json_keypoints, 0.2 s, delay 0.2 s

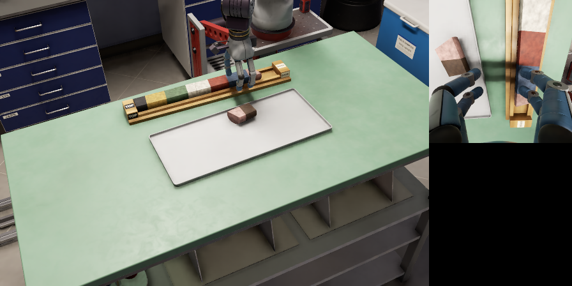R 627 -299 81, 0 0 -100, -100 5 0, 65, tips 19 -40 147, 18 41 147, -18 41 147, -18 -40 147. Camera 1713 -820 945, -68 26 -69, 40 91 -4
{"arm": {"points": [627.7, -299.2, 200.7, 669.6, -301.1, 80.6, 584.9, -296.8, 80.9], "thumb": [18.6, -40.3, 146.7], "index": [18.4, 40.5, 146.6], "middle": [-18.4, 40.5, 146.8], "ring": [-18.4, -40.3, 146.6]}}

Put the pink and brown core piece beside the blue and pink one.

{"arm": {"points": [709.7, -329.6, 198.3, 752.3, -325.8, 78.4, 667.4, -333.6, 78.3], "thumb": [18.6, -40.4, 146.8], "index": [18.4, 40.9, 146.6], "middle": [-18.4, 40.8, 146.9], "ring": [-18.4, -40.6, 146.6]}}
